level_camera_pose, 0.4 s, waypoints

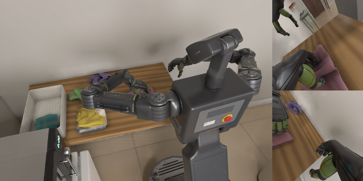R 225 844 1003, -6 100 7, -68 -9 73, 58, tips 15 11 124, 21 83 125, 4 83 126, -12 84 121, -28 85 109. L 6 943 894, 0 100 0, -95 0 -31, 48, tips 15 -14 124, 21 -77 125, 4 -76 125, -12 -70 122, -28 -90 109. Base. Camera 1863, -2 71 71, 100 3 0
R556711501494600507432491573058t500500500i500500500m500500500r500500500l500500500 L501736473500600500405500469048t500500500i500500500m500500500r500500500l500500500 B500500500

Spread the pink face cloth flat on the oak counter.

Rl500501501 L501736473500600499405500469042t501501500i500507500m500506501r500508500
